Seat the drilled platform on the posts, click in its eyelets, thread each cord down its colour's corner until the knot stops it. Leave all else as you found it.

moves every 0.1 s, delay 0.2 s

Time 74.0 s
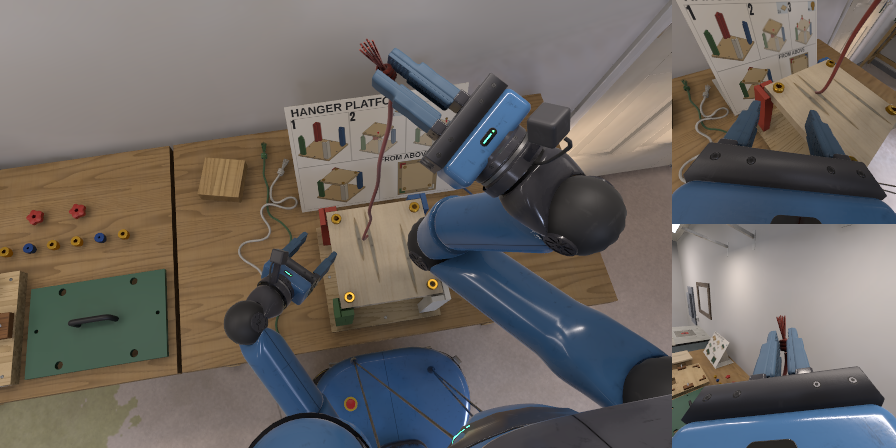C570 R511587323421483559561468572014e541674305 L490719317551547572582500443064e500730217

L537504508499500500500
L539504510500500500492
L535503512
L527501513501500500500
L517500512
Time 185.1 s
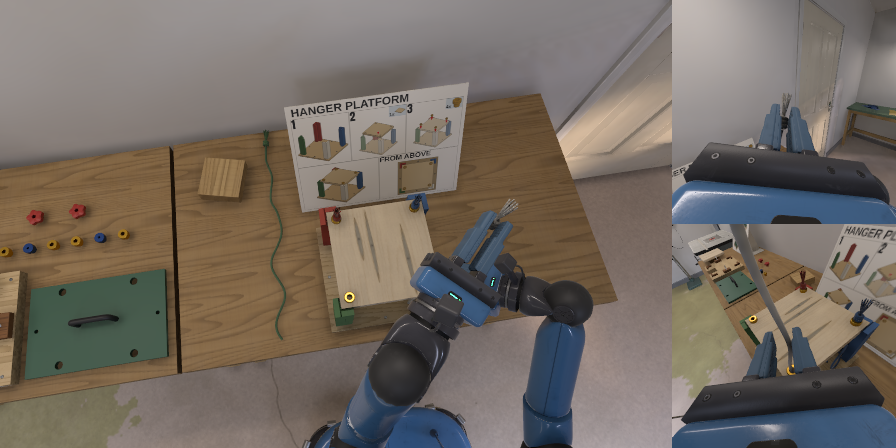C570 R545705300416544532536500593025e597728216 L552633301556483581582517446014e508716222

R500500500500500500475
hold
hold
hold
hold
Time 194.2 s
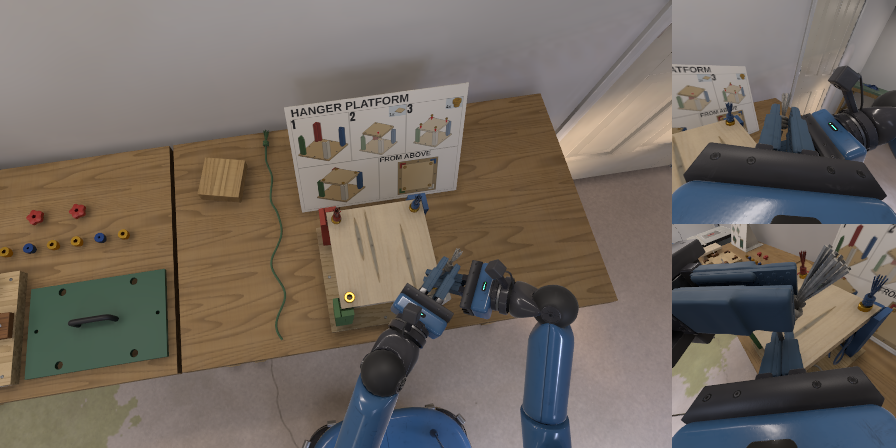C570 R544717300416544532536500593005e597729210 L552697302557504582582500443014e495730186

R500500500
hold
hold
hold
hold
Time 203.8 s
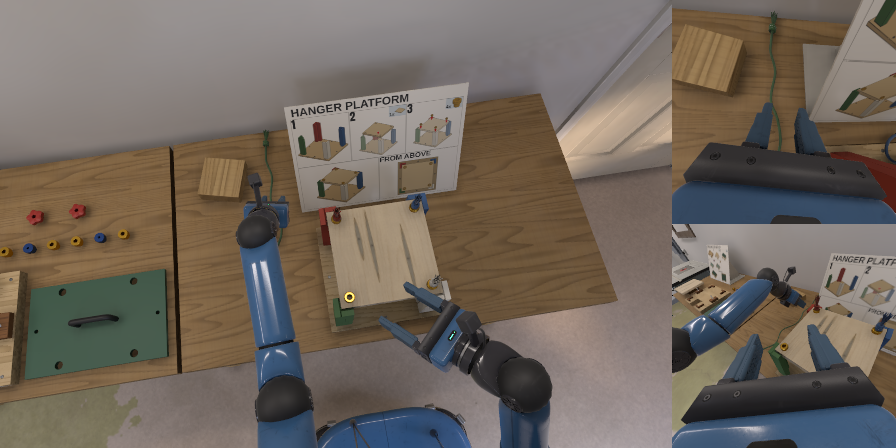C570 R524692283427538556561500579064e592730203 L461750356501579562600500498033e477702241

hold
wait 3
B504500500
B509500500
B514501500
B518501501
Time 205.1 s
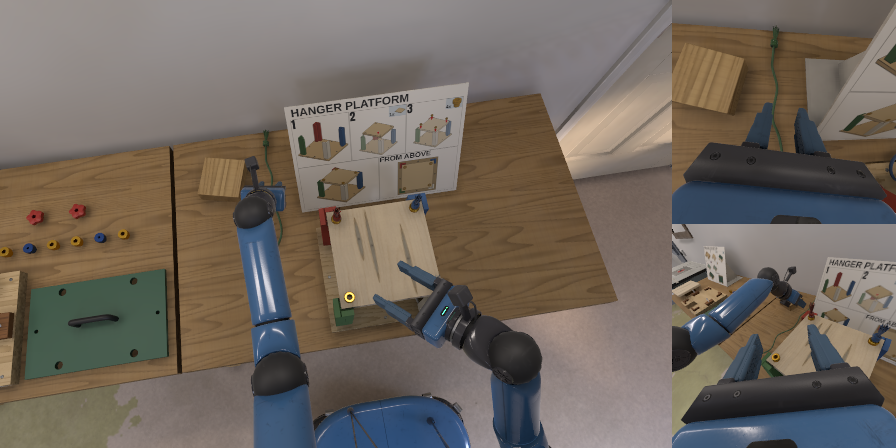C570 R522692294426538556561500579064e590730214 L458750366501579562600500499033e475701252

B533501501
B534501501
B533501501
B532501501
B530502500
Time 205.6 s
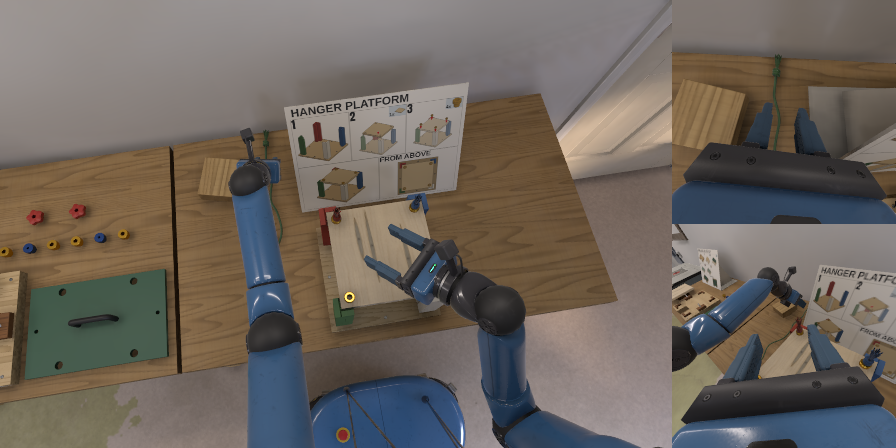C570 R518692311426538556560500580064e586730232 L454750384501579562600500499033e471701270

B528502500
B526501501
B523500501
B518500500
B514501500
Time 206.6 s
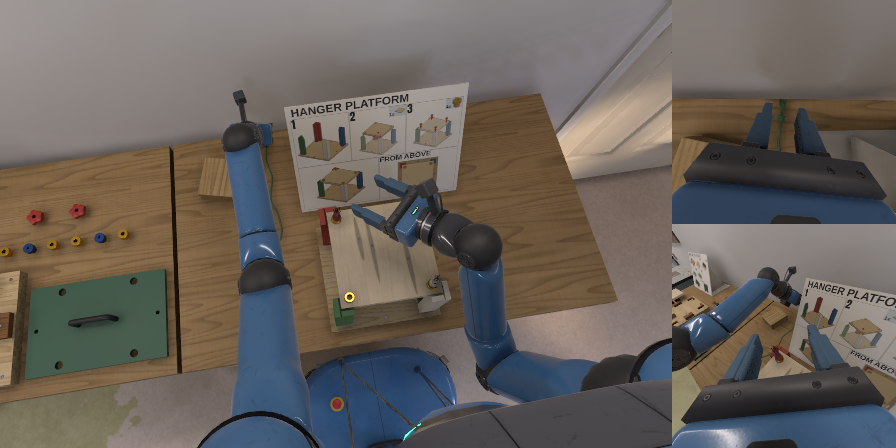C570 R513692335426538556560500580064e581730256 L449750407501579561600500499033e466701293

hold
hold
hold
hold
hold
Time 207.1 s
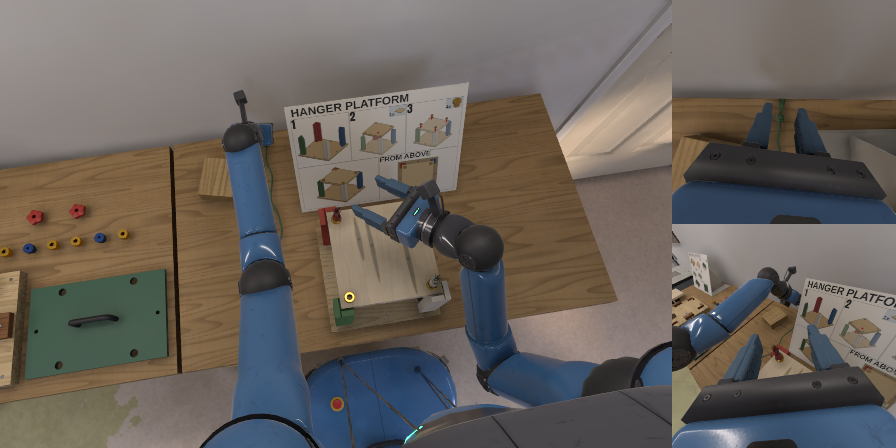C570 R513692334426538556560500580064e581730255 L449750407501579562600500499033e466701293

hold
R500502500 L500502500
R500509500e500509500 L500509500e500509500
R500516500e499518501 L500516500e500518500
R500519500e499521502 L500520500e500522500
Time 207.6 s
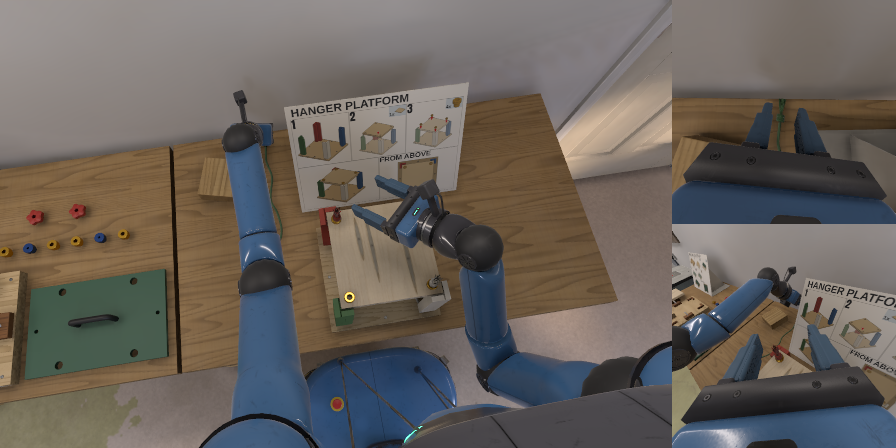C570 R513692334426538556560500580064e582730255 L449750407501579562600500499033e466701293

R500516500e499517501 L500515500e500517500
R500509500e500510500 L500508500e500510500
hold
hold
hold
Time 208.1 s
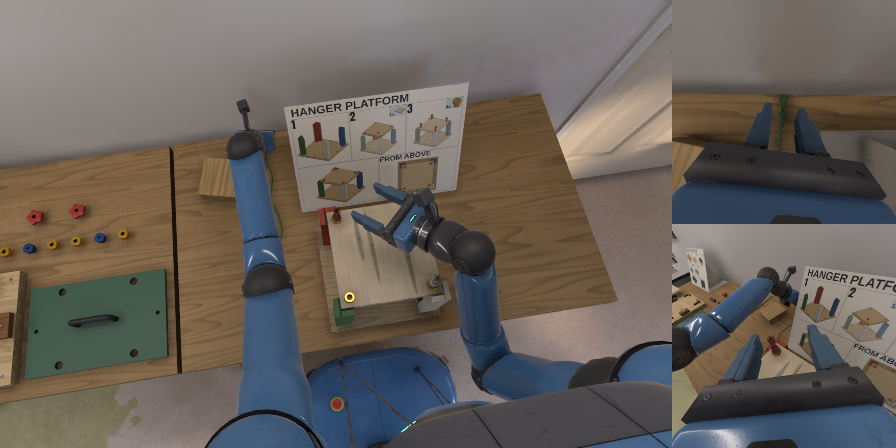C570 R513701335426538556560500580064e581739255 L449759407501579562600500499033e466710293

hold
L500501500
L500504501
L501508502
L501513504
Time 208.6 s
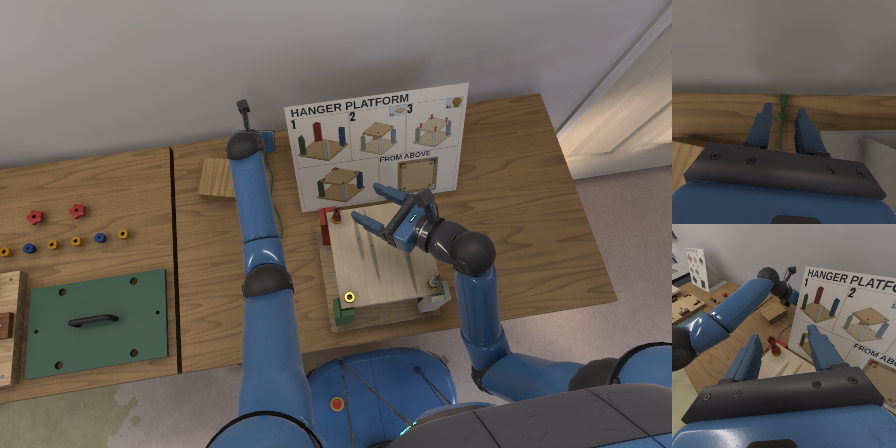C570 R513700334426538556560500580064e581739255 L449759407501579562600500499033e466710293

L501517505
L501518505
L501516504
L500512502
L500507502
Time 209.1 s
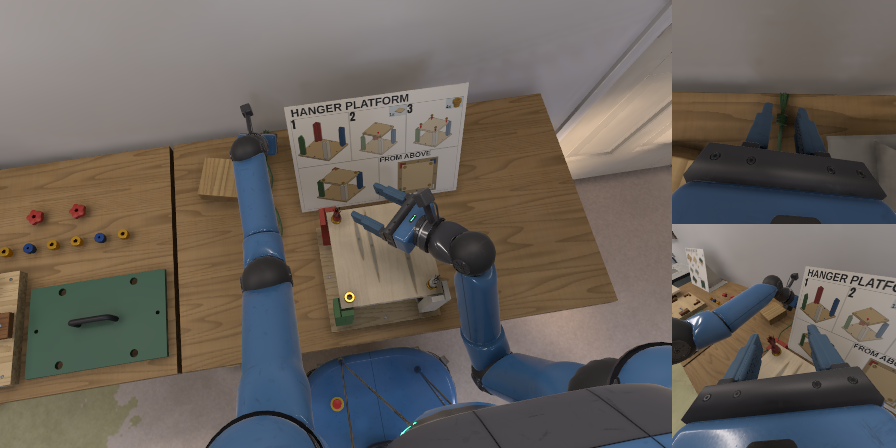C570 R513700334426538556560500580064e581739255 L449766409501579562600500499033e466705296

hold
hold
hold
L500500499500500500479
hold
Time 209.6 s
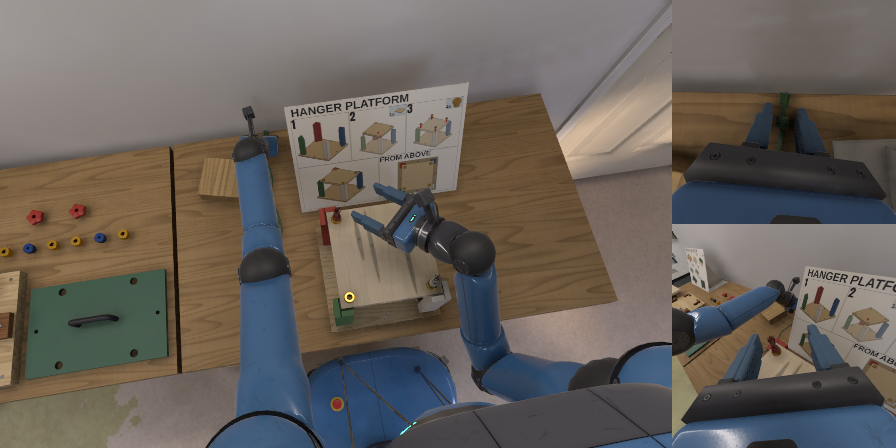C570 R513700334426538556560500580064e581739255 L449770410501579562600500499033e466702299

hold
hold
hold
hold
hold
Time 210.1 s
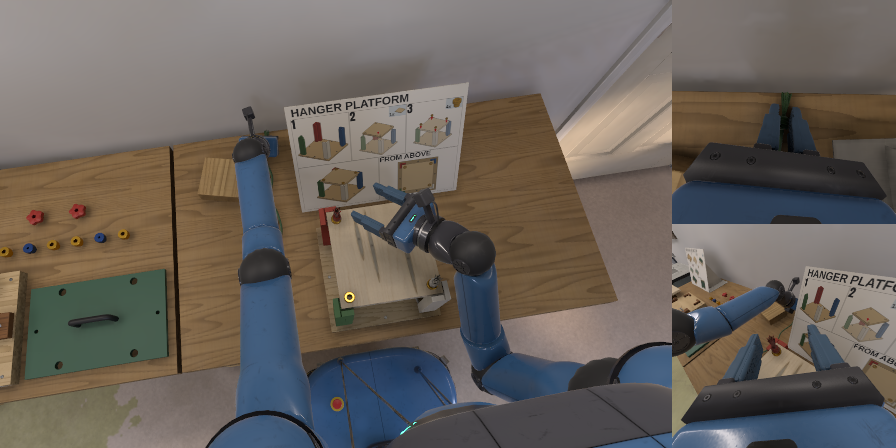C570 R513700334426538556560500580064e581739255 L449770410501579562600500499017e466702298

L500499500500500500496
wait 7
L500500500
L500500501
hold
hold
hold
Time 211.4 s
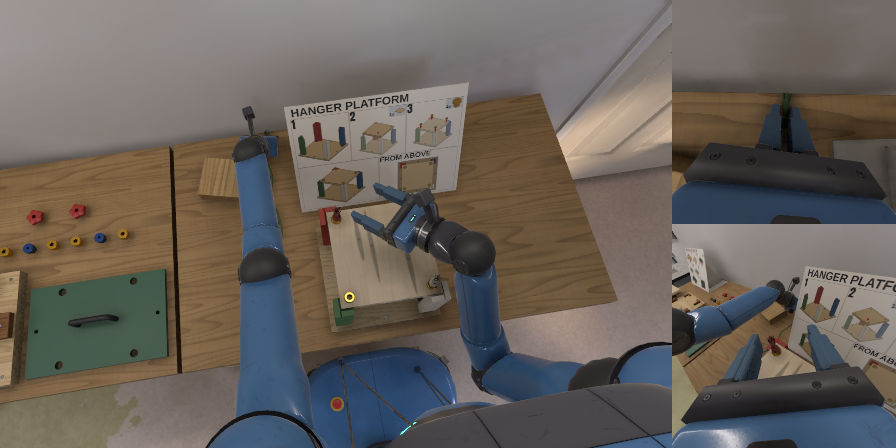C570 R513700334426538556560500580064e581739255 L449770410501579562600500499015e465702299

L500499499501500500500
L500497499502500500500
L499493499504499500500
L498487499506499500500
L497481495508500500500
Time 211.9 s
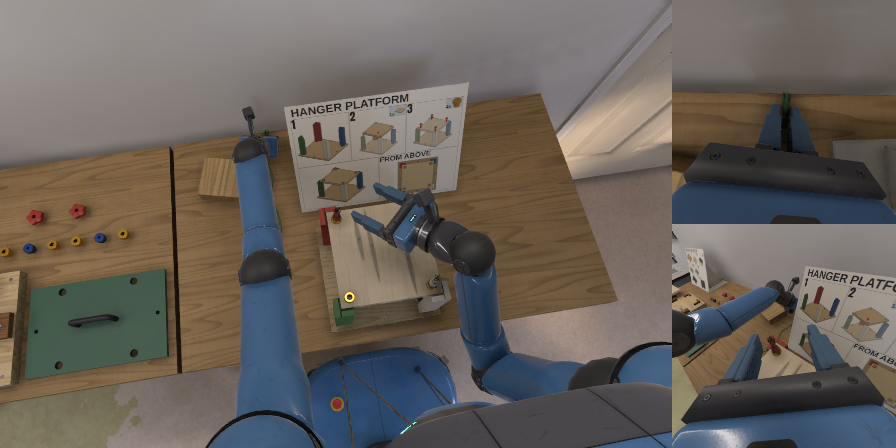C570 R513701334426538556560500580064e581739255 L449770410501578563600500499015e466703298

L498473491510500499500
L499464486511500498500
L501455481512500497500
L502448476511501496500
L503444473510503495500
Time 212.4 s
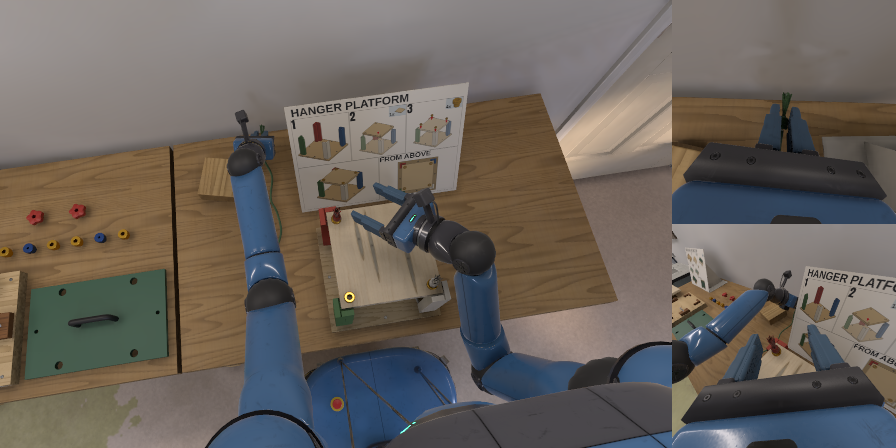C570 R513701334426538556560500580064e581739255 L448757406501567574600498500015e467717285

L505441471510504495500
L506439469509505496500
L507438469508506497500
L506438469508506498500
L507438468507507500500
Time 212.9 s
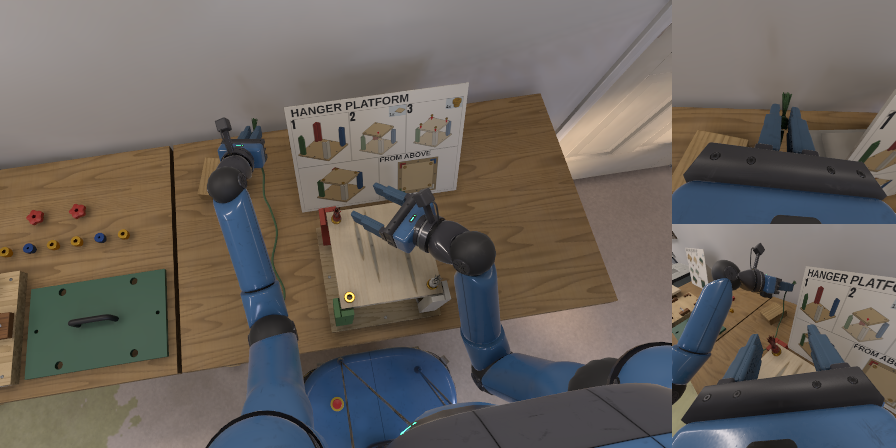C570 R513700334426538556560500580064e581739255 L450725391510551586599491494015e467727270

L506439468507508501500
L506439469507508503500
L506440469507508504500
L506445471507507505500
L505453474506506506500
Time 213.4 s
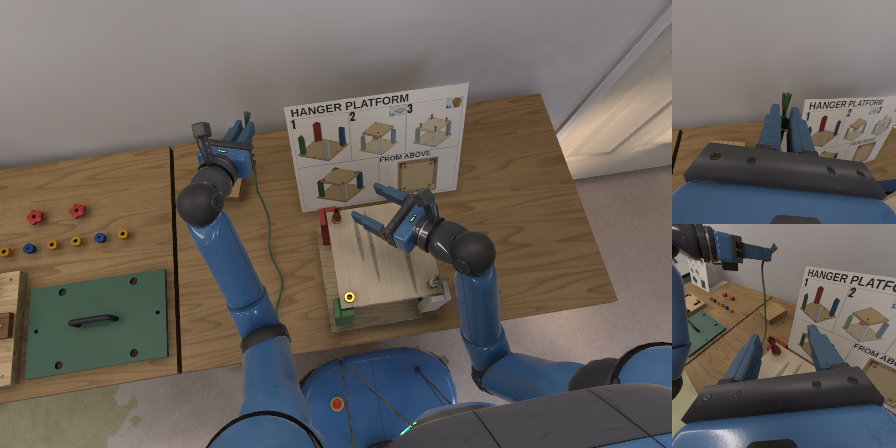C570 R513700334426538556560500580064e581739255 L453695374520539590598492482015e463727269

L504463478504505506500
L504471483503504505500
L502480489502503503500
L501488494502502502500
L501494497
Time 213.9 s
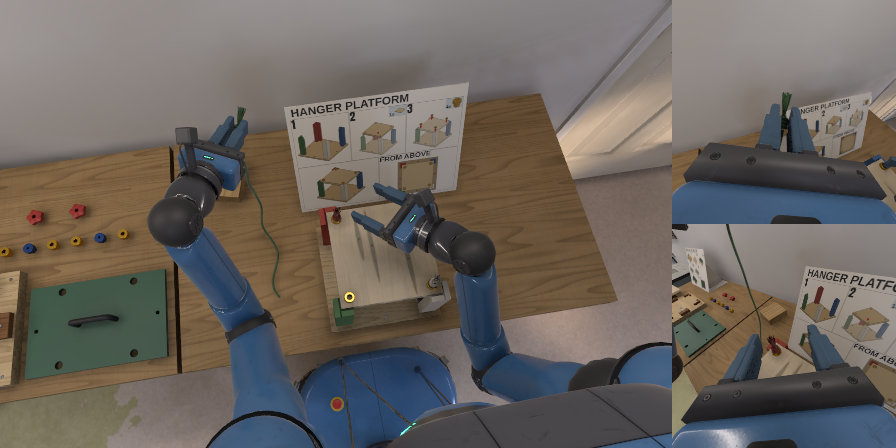C570 R513700334426538556560500580064e581739255 L456668359526532591595506471015e456722275

hold
hold
hold
hold
B495500500
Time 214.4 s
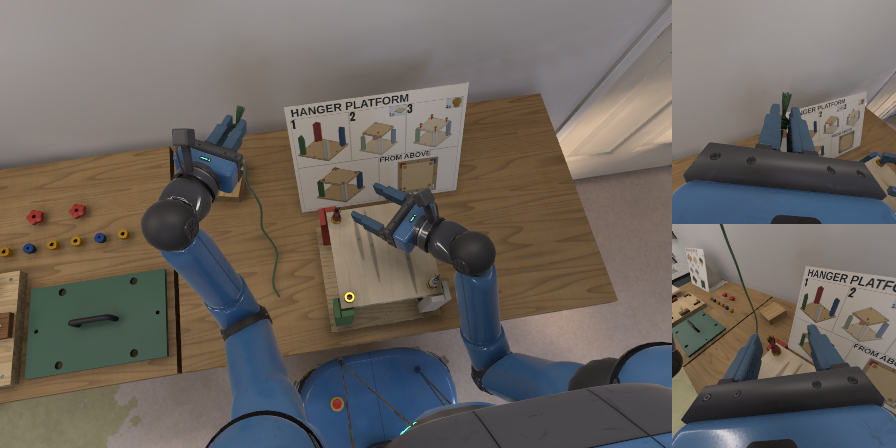C570 R513700334426538556560500580064e581739255 L456665357527531591595508469015e455720276

B485499500
B471499500
B459498501
R502496492 B450498501
B444497501
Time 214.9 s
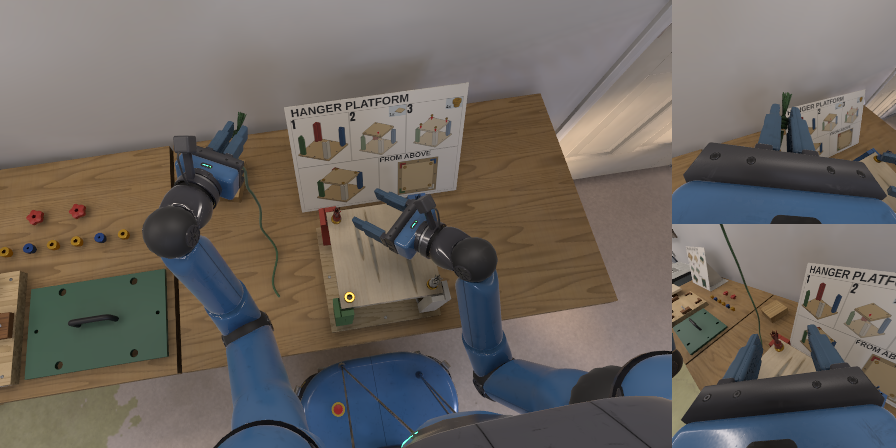C570 R514701332426538556560500580064e583739249 L457666354527531591595508469015e456720270

B441497501
B441497501
B446498501
B453498501
B462498500
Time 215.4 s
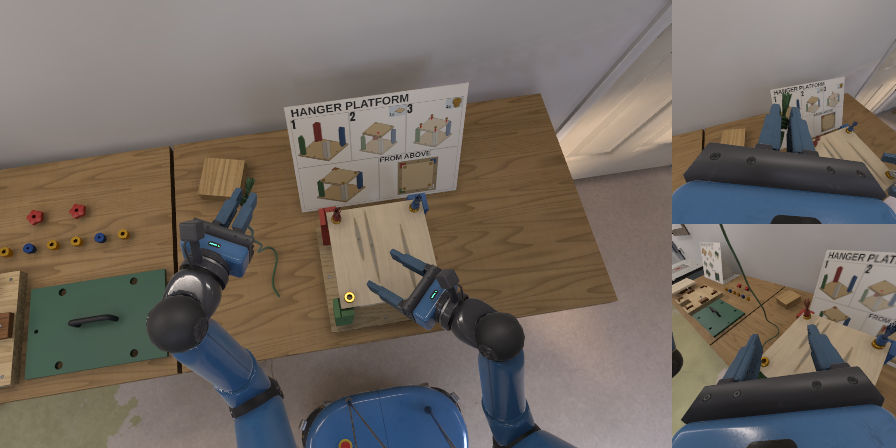C570 R521700297426538556560500580064e589739219 L463665319527531591595508469015e462720239

L499501503 B474499500
B488500500
L499503506499500500500
hold
hold
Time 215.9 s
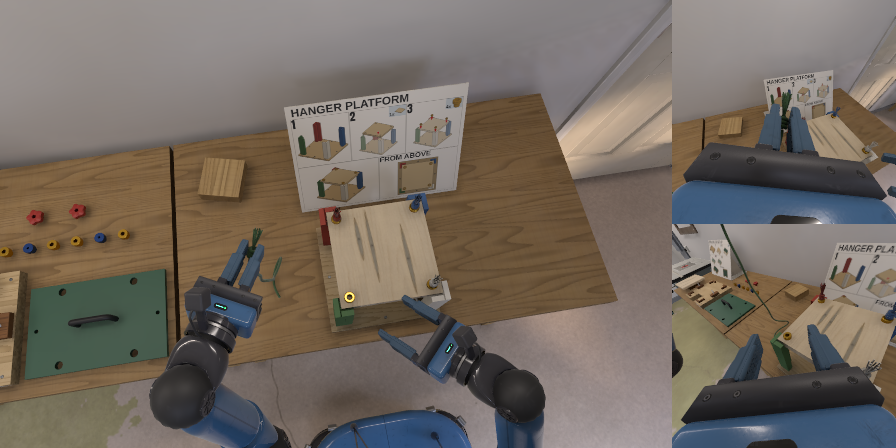C570 R524700278426537556560499580064e593739201 L467664300526530592595509470015e466720221

hold
hold
hold
hold
hold
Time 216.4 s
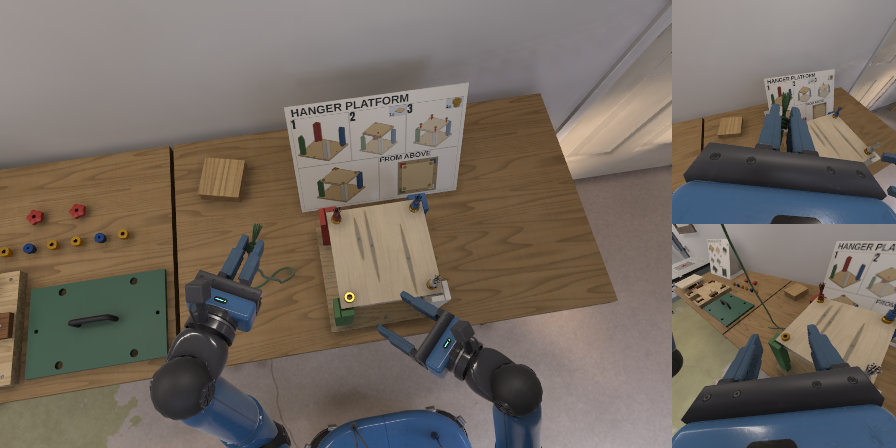C570 R524700280426538555560500580064e593739201 L467665302527531591595508470015e466720221

hold
hold
hold
hold
hold
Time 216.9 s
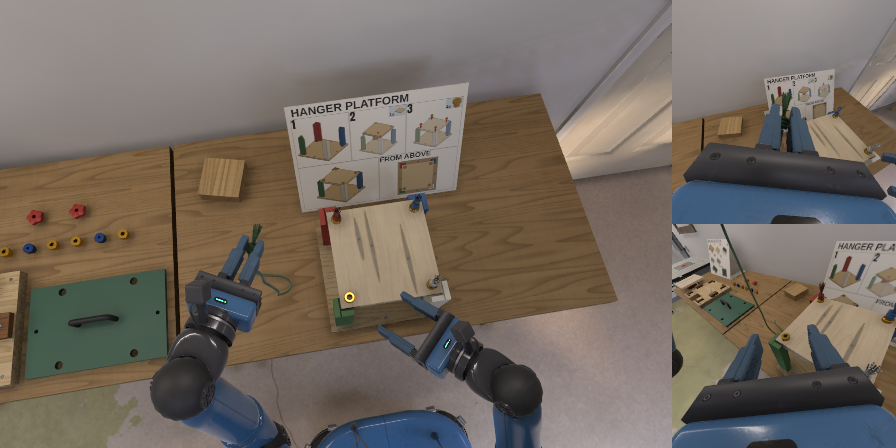C570 R524701280426538555560500580064e593739201 L467665303527531591595508470015e466720221

hold
hold
hold
hold
hold
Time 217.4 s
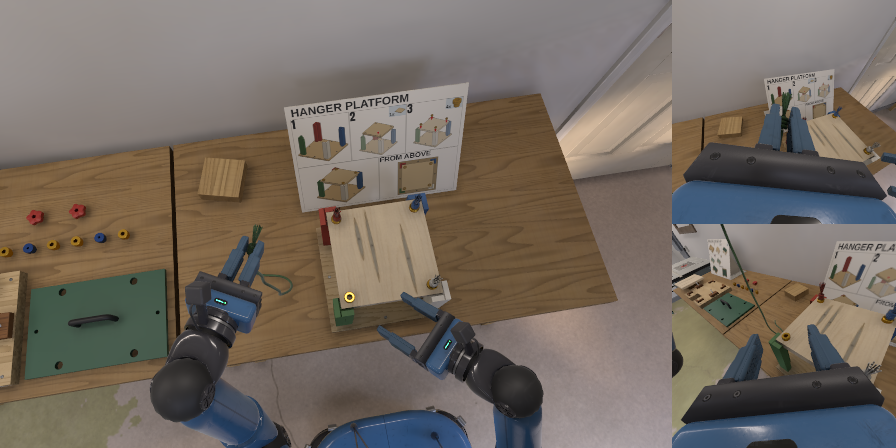C570 R524701280426538555560500580064e593739201 L467665302527531591595508470015e466720221

hold
hold
hold
hold
hold
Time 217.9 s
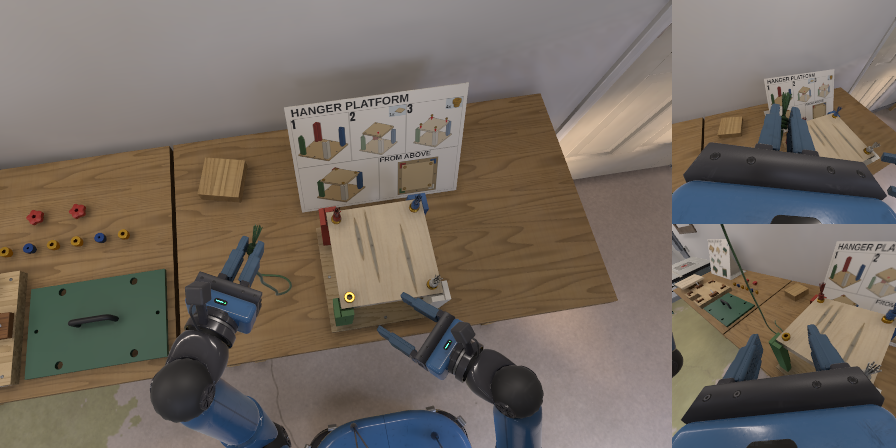C570 R524700280426538555560500580064e593739201 L467665302527531591595508470015e466720221

R498504499 L500497500501500500500
R496511498499500499500 L500493501502501500500
R493519497497500497500 L500487502503502500500
R491525497497500497500 L499482503504502500500
R490529496497500497500 L499476505505502500500
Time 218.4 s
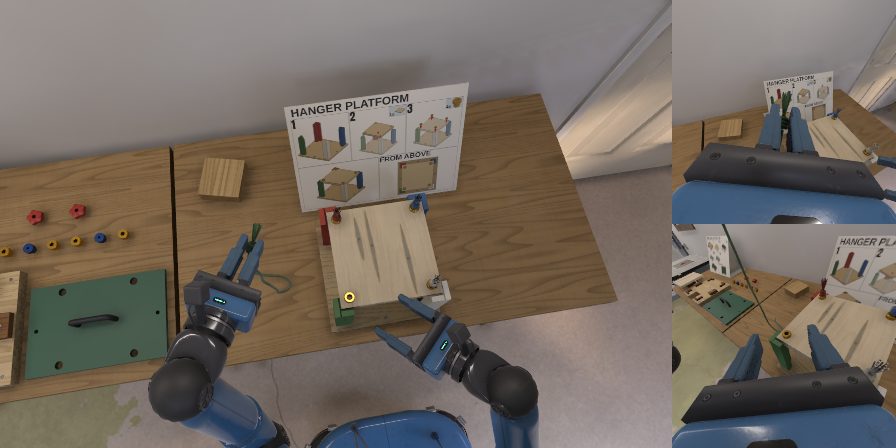C570 R523703280426539555560500580064e593739200 L467663302527530592595509469015e465720222

R491528495498500496500 L499471506506503499500
R494522495498500497500 L499464507507505499500
R496514497499500498500 L499459508508505499500
R498506499 L499453508508506498500
L499448509509507498500
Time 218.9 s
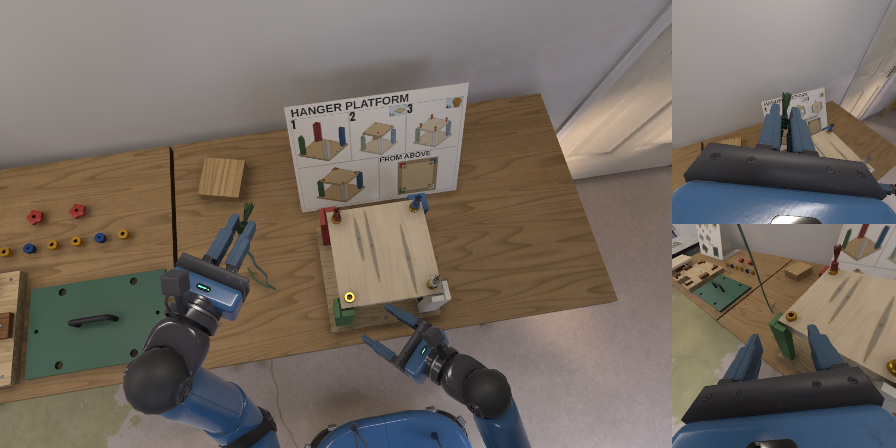C570 R518718277429546553560500580064e596740194 L466647306534519592592512464015e460712228

L500443508509508498500
L503440506509508497500
R500500499 L507440503509508497500
L511441501509508498500
L516446501508507498500
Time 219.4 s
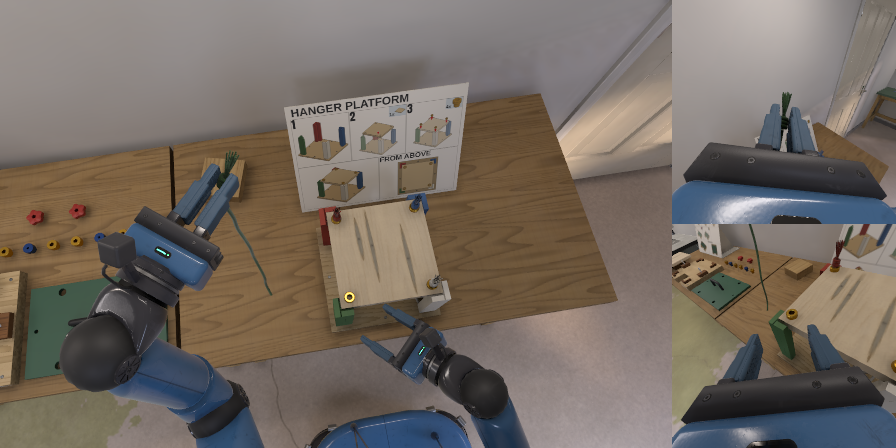C570 R518719277429547553560500580064e596740194 L466619310546504589588514454015e451694239

L521452501507506498500
L525458502507505499500
L528464502506504500500
L532472501505503502500
L536478500505502503500
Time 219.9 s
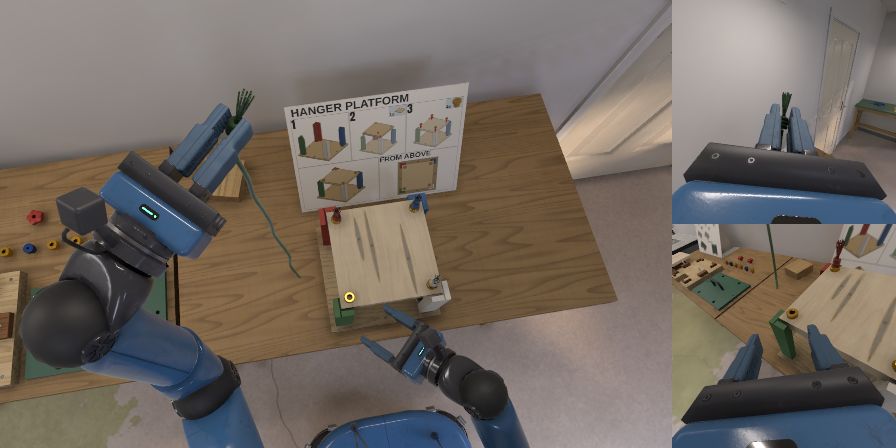C570 R518719277429547553560500580064e596740194 L478589311558489581581519444015e451675248

L538484499505501503500
L537489497504499503500
L536493495504498503500
L533496494504498503500
L529498493504498503500
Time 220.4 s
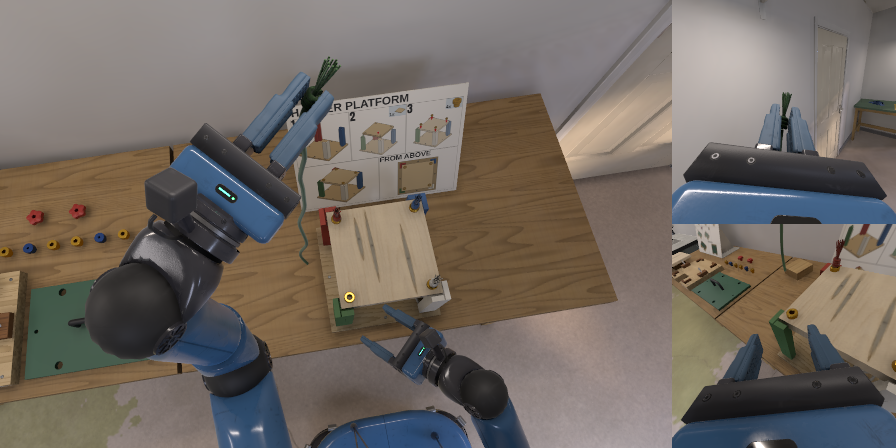C570 R518719277429547553560500580064e596740194 L498579311560485579579528445015e463667256

L525499493503498502500
L521499494502498502500
L517499494502499502500
L513499494502499501500
L509500495501498501500
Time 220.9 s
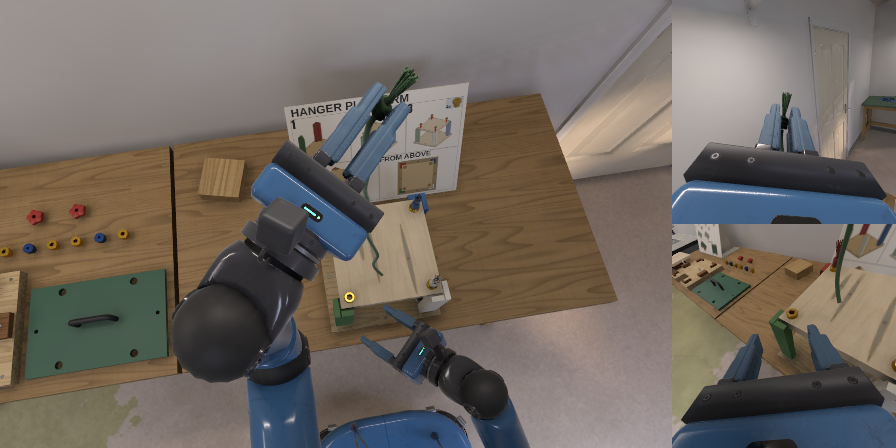C570 R518719277429547553560500580064e596740194 L512578307558483580579536450015e477668260

L505504497500499500500
L502509499
L501514499499500499500
L501516499499500499500
L501513500
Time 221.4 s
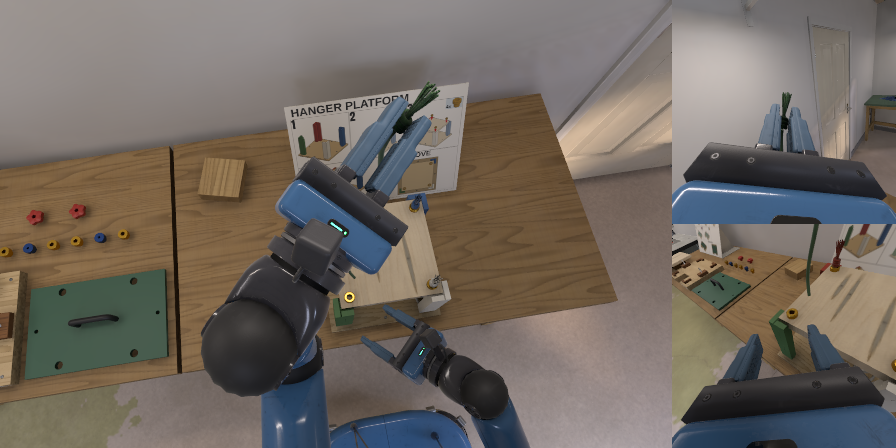C570 R518719277429547553560500580064e596740194 L516581305556483581580536452015e482670260

L501508500500500499500
L501505499
L501505499
L500504500
L500502500
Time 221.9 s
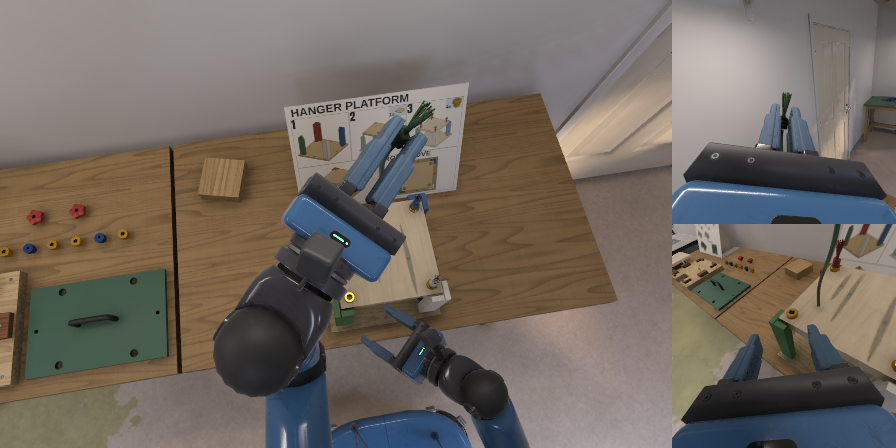C570 R518719277429547553560500580064e596740194 L516587305556482581581534452015e483677258

hold
hold
hold
hold
L500500499
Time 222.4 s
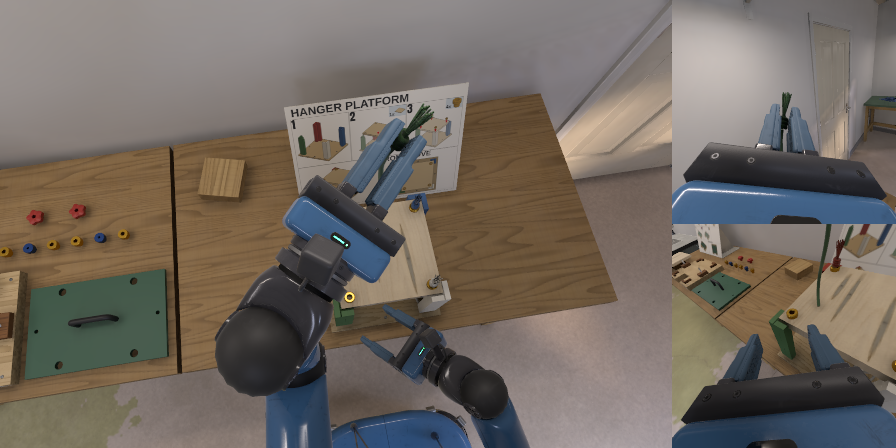C570 R518719277429547553560500580064e596740194 L516588305556482581581535452015e483678258

hold
hold
L500499499
hold
hold
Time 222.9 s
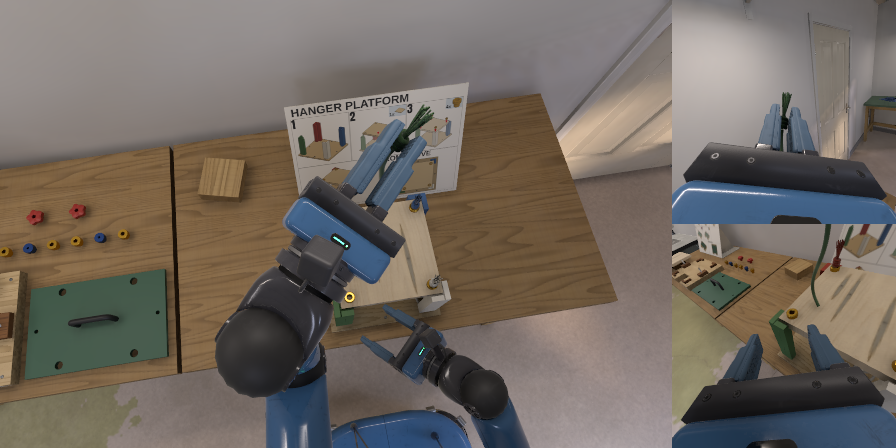C570 R518719277429547553560500580064e596740194 L516588305556482581581535452015e483678258

hold
hold
L500500500
hold
hold
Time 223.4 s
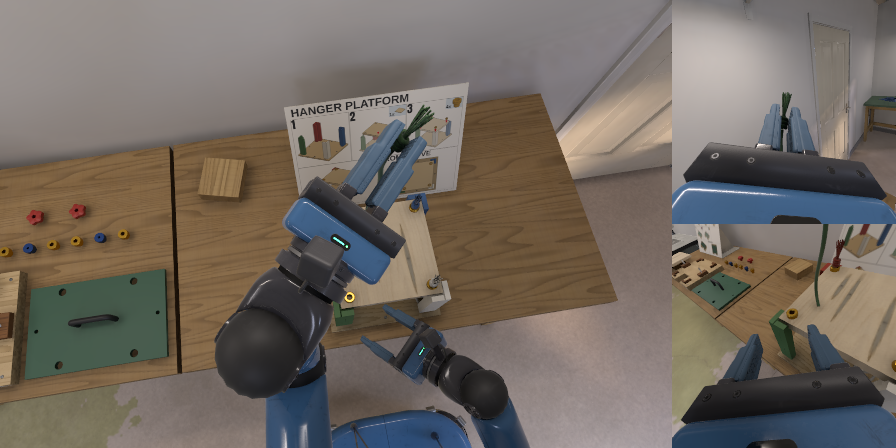C570 R518719277429547553560500580064e596740194 L516588305556482581581535452015e483678258

hold
hold
hold
hold
hold
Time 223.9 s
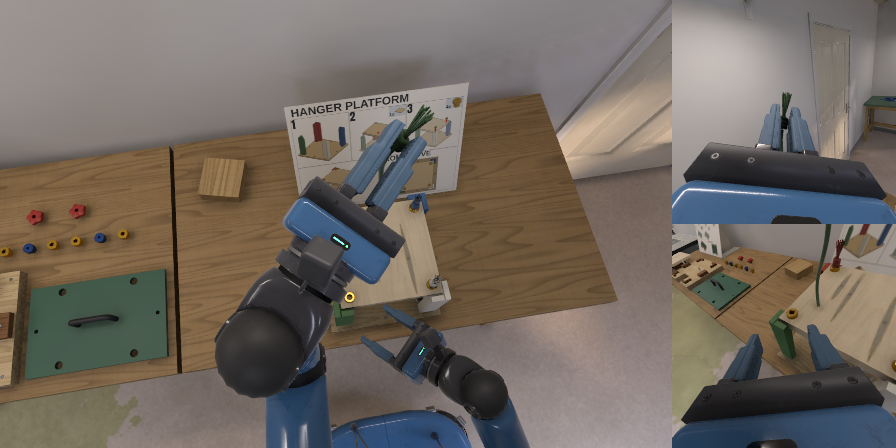C570 R518719277429547553560500580064e596740194 L516588305556482581581535452015e483678258

hold
hold
hold
hold
hold
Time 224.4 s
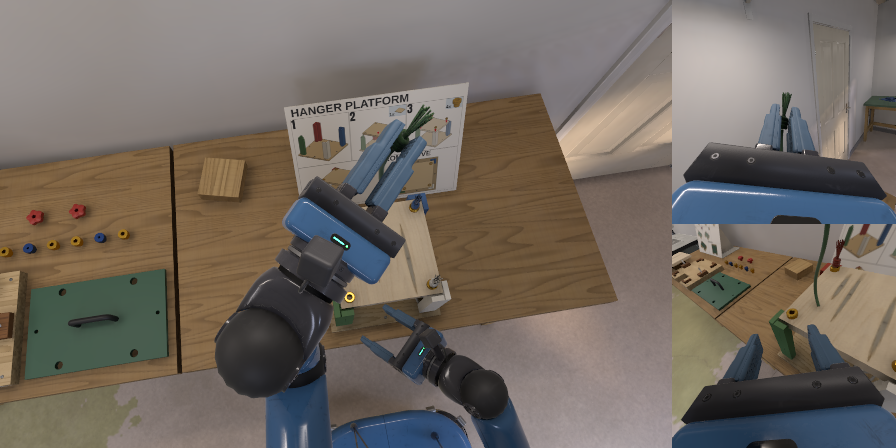C570 R518719277429547553560500580064e596740194 L516588305556482581581535452015e483678258

R499500506
R497501513500501500500
R495502524
R493503534500501500500
R490504541500502500500
R488504542500501500492
